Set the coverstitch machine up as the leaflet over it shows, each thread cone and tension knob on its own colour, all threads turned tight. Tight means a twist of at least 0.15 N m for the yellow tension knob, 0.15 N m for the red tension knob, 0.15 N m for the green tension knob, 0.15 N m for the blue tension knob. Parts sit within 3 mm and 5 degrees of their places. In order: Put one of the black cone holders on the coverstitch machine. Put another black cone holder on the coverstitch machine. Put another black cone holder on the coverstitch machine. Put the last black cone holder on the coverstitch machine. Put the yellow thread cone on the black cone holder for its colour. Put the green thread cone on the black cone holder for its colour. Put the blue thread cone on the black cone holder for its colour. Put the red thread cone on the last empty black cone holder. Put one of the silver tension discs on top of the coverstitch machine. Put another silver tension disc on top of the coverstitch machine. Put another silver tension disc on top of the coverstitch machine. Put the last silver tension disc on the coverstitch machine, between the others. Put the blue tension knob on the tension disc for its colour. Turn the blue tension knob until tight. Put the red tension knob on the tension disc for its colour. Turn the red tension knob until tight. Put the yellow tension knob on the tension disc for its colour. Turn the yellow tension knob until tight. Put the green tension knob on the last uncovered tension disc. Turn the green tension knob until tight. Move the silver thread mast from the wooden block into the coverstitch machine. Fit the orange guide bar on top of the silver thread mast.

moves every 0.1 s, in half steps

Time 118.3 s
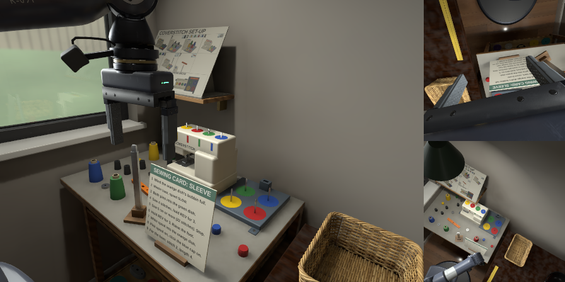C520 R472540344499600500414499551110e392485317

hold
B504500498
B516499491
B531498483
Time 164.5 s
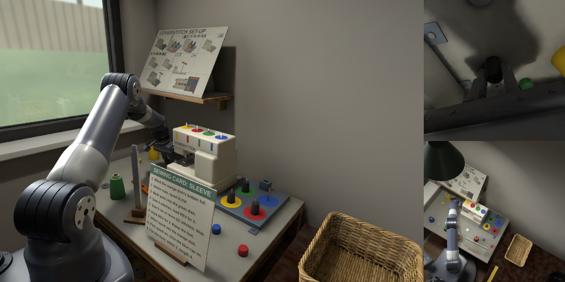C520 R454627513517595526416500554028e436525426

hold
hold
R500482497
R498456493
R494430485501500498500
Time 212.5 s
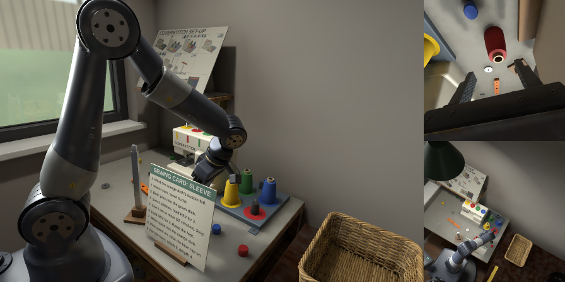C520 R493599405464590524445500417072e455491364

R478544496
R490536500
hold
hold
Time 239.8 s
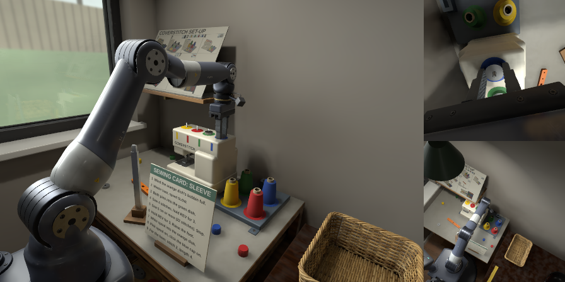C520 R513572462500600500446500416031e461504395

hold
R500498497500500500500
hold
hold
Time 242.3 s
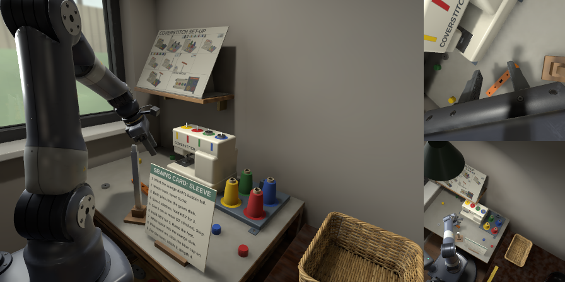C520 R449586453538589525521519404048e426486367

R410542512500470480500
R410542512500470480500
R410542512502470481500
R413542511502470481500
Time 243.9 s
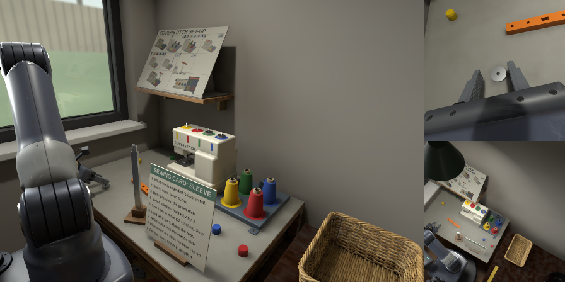C520 R396623463549564558576500436048e389508400

hold
hold
R503498500
hold
R503500500
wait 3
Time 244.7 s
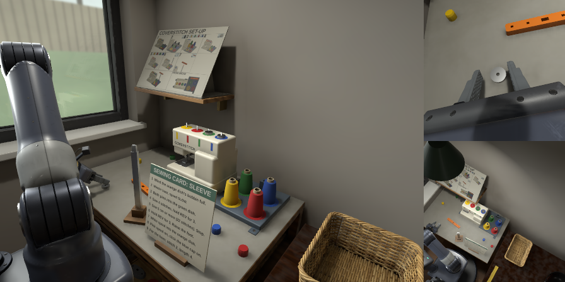C520 R397624463549564558576500436048e389508400

R506516502
R509530505
R509528505
R506514502
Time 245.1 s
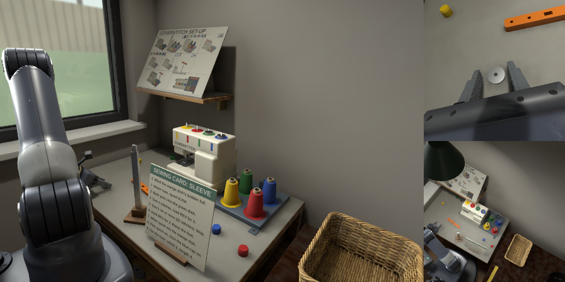C520 R398629464549564558576500435048e388511403

R503506500
hold
hold
hold
R501498498500500500479
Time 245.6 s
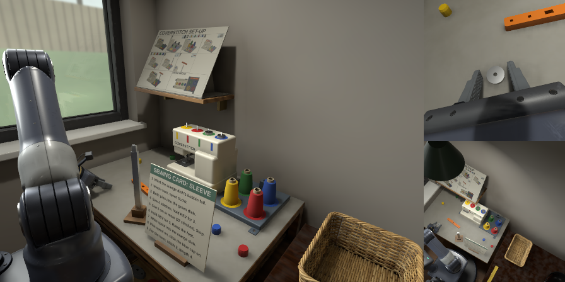C520 R398629464549564558576500436046e388512404

hold
hold
hold
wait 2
R501486496
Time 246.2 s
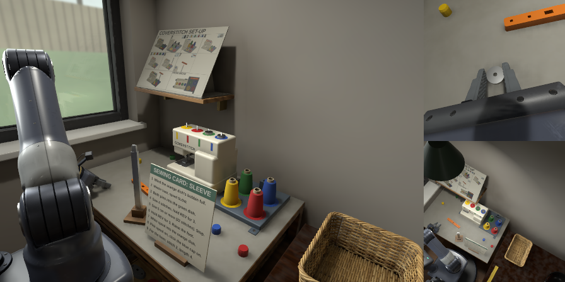C520 R398629464549564558576500436031e388512404

R500462493
R509438495
R524426501499500502500
R543422510497502500500
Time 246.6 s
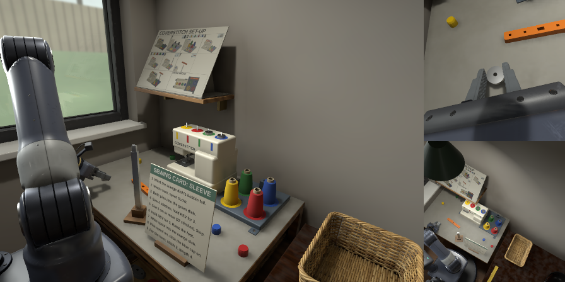C520 R400618463549565558577500436031e394504397

R559420518497502500500
R570422524497500500500
R576422526497500500500
R576426526497502500500
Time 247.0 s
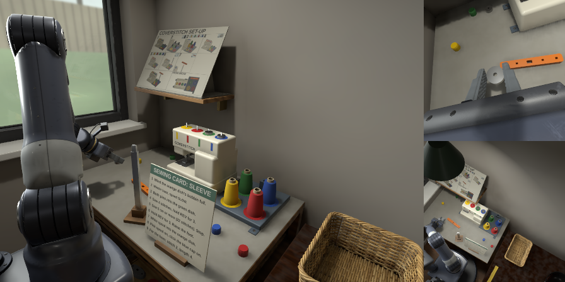C520 R415601468549567556576499435031e409494388

R578428527
R578430527
R579430525
R579430525
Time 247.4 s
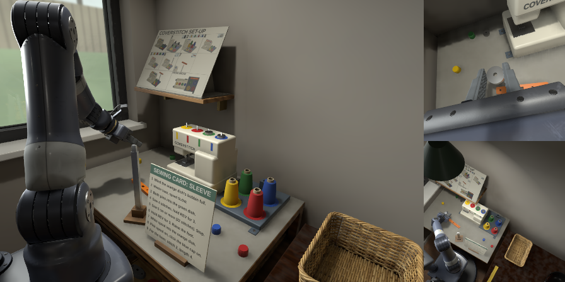C520 R429587474549568555576499435031e419490380

R580432527
R582432528
R582434528501498498500
R585438527504498498500
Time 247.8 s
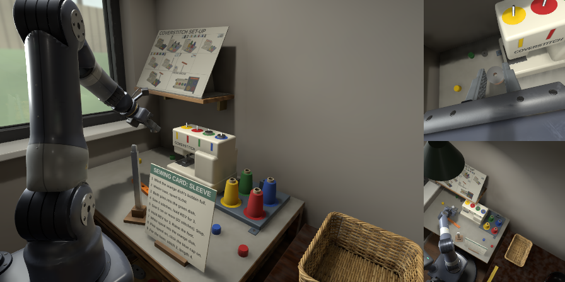C520 R449571481548567556576499435031e425488375

R586444529
R590450531
R590460531502500497500
R581474529
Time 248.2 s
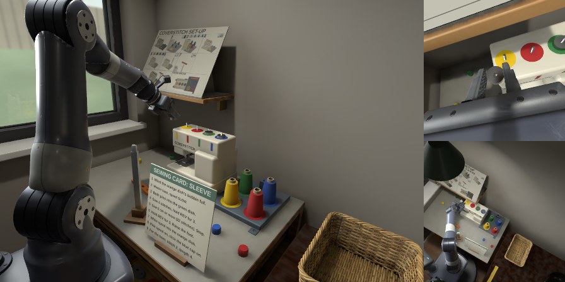C520 R469560489549566557577500436031e429489377

R560494524504500498500
R539510515
R522522507
R512522504
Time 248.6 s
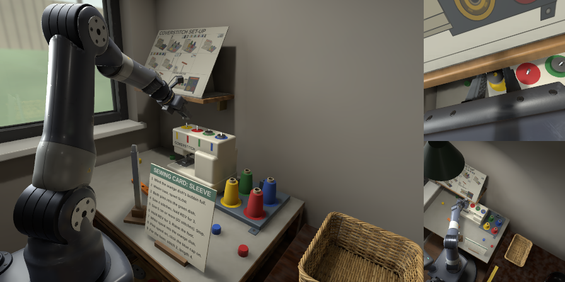C520 R478562493549565559577500436031e432490382

hold
hold
hold
hold
R500500497
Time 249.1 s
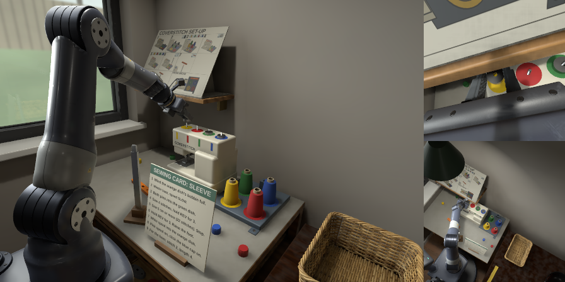C520 R479563493549564559577500436031e433491383

R498500496
hold
hold
hold
R500502497
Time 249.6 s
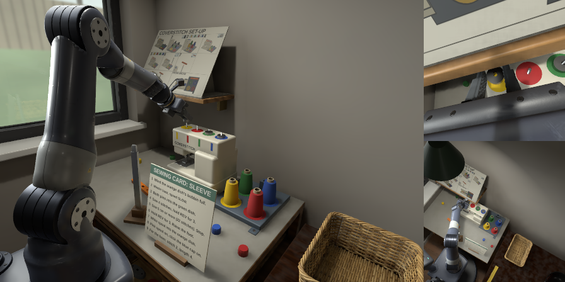C520 R478564493549564559577500436031e433491382

R500508497503500500500
R500512497
R500512497
R500514497
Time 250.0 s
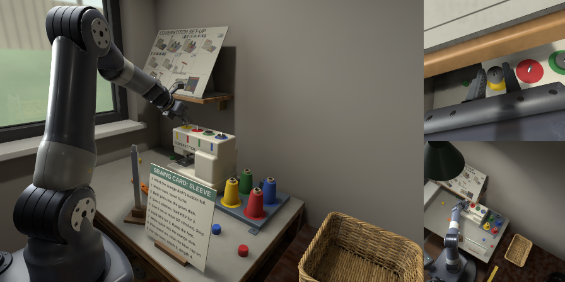C520 R478566493549564559576501436031e433491383

R501516498
R501518498
R501516498
R501510498
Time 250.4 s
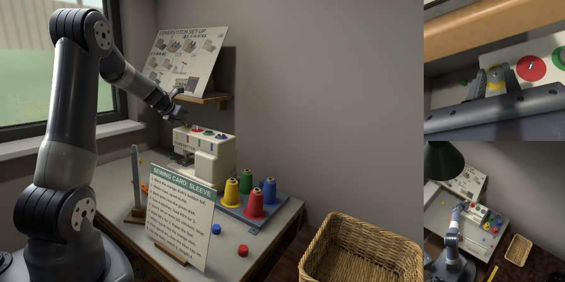C520 R478570493549564559577501436031e433492385

R500504497
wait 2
R501500498
hold
R501500498500500500517
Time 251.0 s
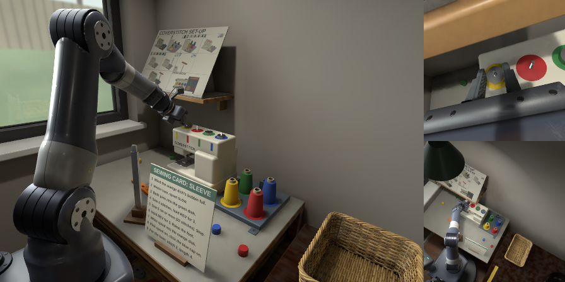C520 R478570493549564559577501436031e433492385

hold
hold
hold
R500496497
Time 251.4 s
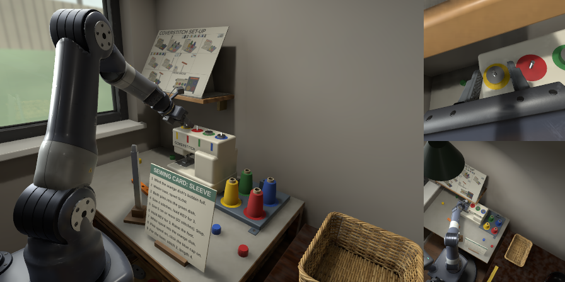C520 R478571493549564559577501436048e433492385

R492480491
R483462487
R472458491
R462468504501500498500
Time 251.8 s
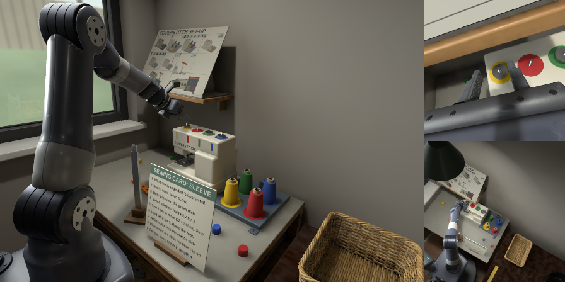C520 R473564491549564559577501436048e431490381

R453484519501498496500
R450498532502498494500
R447516543505500494500
R448532548506500495500
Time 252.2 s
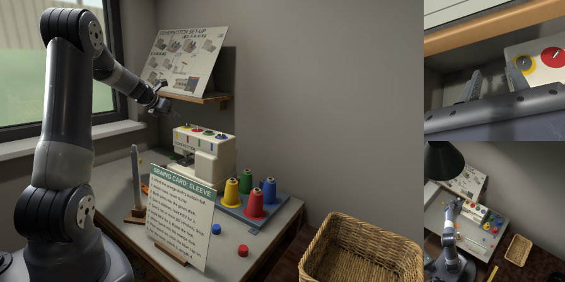C520 R462565499552560561577498436048e428492385

R457554545
R471572541501500498500
R486586537501502498500
R496594538502502501500
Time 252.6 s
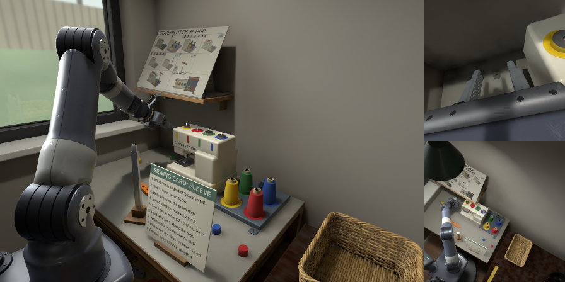C520 R457582509553559561576498435048e426499400

R508594539499502504500
R518592539496500505500
R524592541496498505500
R527588541496498505500
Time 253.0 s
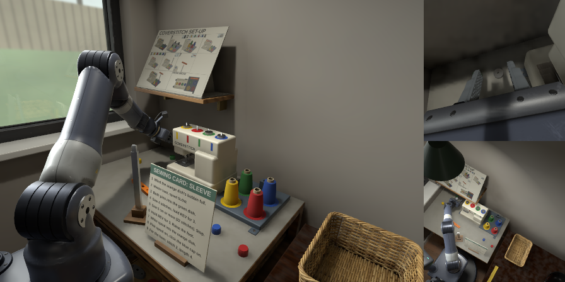C520 R460603518551562559576499435048e428511415

R528590539496500505500
R525586537499500504500
R520572526500498503500
R513554515
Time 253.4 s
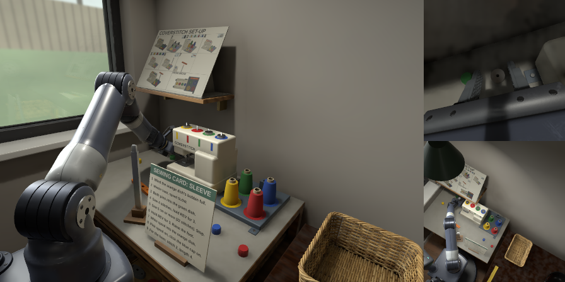C520 R465621525549564559577500436048e431525426

R506526505500500500500
R501506498
R500496497
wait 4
R501496498
